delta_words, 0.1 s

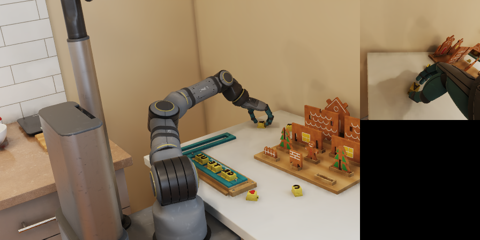R 222 592 1498, 16 93 34, 91 0 -41, 30, tips 12 18 104, 18 60 105, 3 61 105. Base. Camera 618, -4 35 94, 99 12 0

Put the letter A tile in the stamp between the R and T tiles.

R right 1 down 7 away 3 tipaway 0 close 9t500505500i500495500m500495500 B500500500
